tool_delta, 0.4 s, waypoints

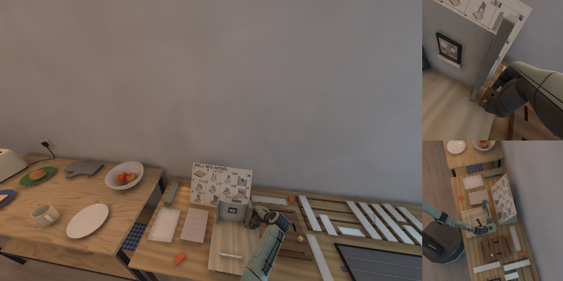R 257 879 445, -20 98 -2, 14 5 99, 17, tips 20 32 148, 20 81 149, 8 54 76, -14 52 68. Base. Head -30 33. Camera 957, 0 55 84, 100 0 0

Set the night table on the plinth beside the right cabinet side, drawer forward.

R499497508494500499485t501517496i503483496m500500500r500500500 B500500500
